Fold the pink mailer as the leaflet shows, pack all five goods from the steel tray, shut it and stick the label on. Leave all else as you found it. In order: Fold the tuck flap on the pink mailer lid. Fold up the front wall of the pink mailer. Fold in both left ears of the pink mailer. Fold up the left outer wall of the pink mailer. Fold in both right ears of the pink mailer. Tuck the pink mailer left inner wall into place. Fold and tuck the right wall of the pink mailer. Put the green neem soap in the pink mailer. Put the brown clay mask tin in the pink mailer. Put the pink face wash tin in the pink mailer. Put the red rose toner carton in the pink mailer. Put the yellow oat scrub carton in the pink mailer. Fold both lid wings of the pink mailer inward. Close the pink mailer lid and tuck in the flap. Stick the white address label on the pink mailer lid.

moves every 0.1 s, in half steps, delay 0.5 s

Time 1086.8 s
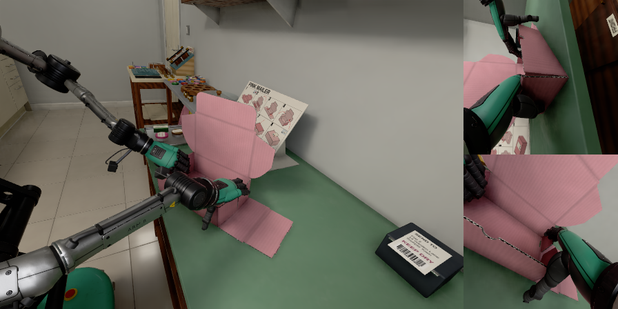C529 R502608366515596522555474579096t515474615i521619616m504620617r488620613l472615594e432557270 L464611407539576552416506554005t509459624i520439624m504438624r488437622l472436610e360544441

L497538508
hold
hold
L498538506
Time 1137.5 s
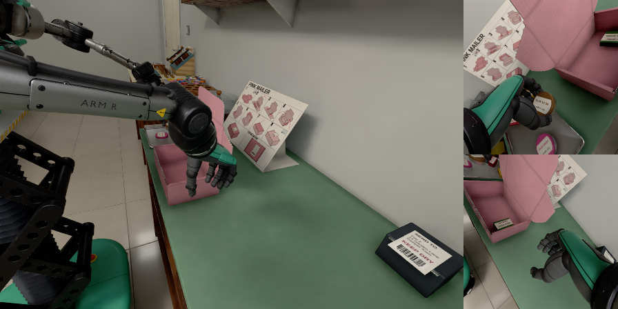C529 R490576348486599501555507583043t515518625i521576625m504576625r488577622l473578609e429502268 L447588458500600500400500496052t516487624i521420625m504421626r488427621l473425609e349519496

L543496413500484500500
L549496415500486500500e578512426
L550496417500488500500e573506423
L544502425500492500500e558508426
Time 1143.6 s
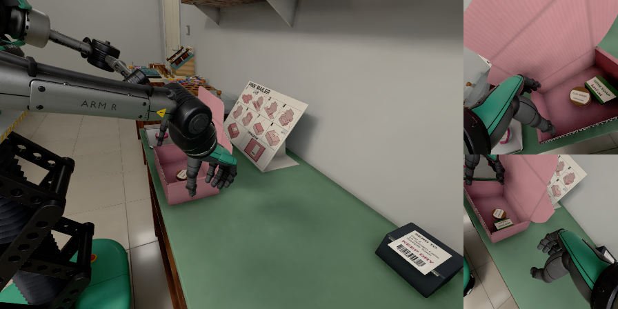C529 R490576348486599501555507583043t515518625i521576625m504576625r488577622l473578609e429502268 L456587428501600500415500448094t515508624i521398626m504399626r488398622l472401605e375530481

L449508601502484501500e421476528
L451510598502486501500e426476522
L455514593500488500500
L463532575500490500500
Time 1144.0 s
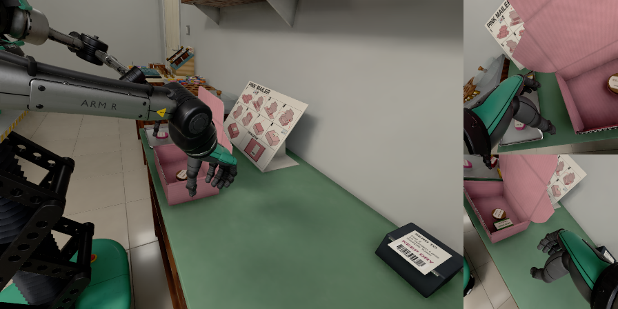C529 R490576348486599502555507583043t515518625i521576625m504576625r488577622l473578609e429502268 L445589450500600500421500439094t515508624i521398626m504399626r488398622l472401605e357526491

L476550552
L484546528
L494520511
hold
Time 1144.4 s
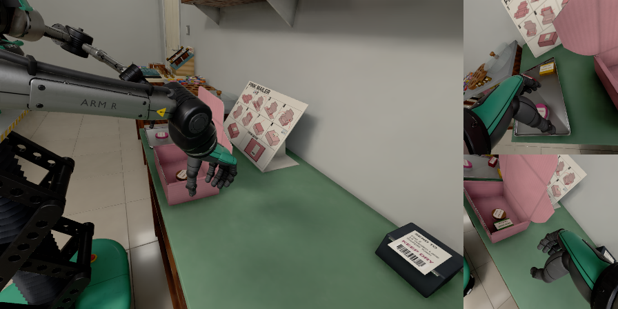C529 R490576348486599502555507583043t515518625i521576625m504576625r488577622l473578609e429502268 L435591470500600500428500431094t515508624i521398626m504399626r488398622l472401605e344522495

hold
hold
L500500500
hold
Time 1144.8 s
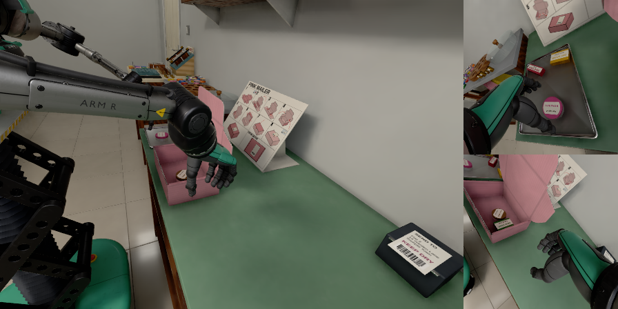C529 R490576348486599501555507583043t515518625i521576625m504576625r488577622l473578609e429502268 L429600482500600500430500428094t515508624i521398626m504399626r488398622l472401605e336522496

hold
L500500497
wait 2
L500502500i500499500l500501501
L500520500t500495500i500504500m500505500r500505500l500506503
L501540498t500489500i500509500m500511500r500511500l500510504
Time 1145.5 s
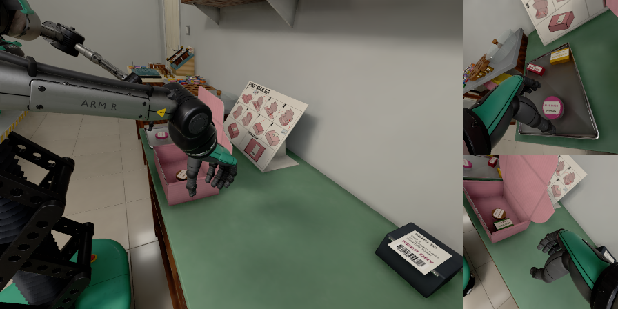C529 R490576348486599501555507583043t515518625i521576625m504576625r488577622l473578609e429502268 L429600482500600500431500428094t515508624i521398626m504399626r488398622l472401605e337522496

L501550496t500489500m500511500r500511500
L502546497t500490500i500505499m500511500r500511500l500510502
L500530497t500489500i500506499m500512500r500511500l500512501
Lt500489500i500510500m500512500r500512500l500512500
